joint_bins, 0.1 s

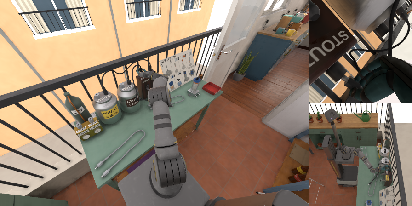R joints 27 56 -19 64 -59 -67 -31, 683 -284 1029, 94 -34 1, 34 94 0, 11, tips 12 26 104, 17 50 105, 3 49 104. Torso joints 518. Base. Camera 3 109 1490, 54 -42 -73, -61 -79 0

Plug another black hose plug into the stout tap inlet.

129 130 128 125 128 128 129 0 128 131 126 128 126 127 128 127 127 128 128 128 128
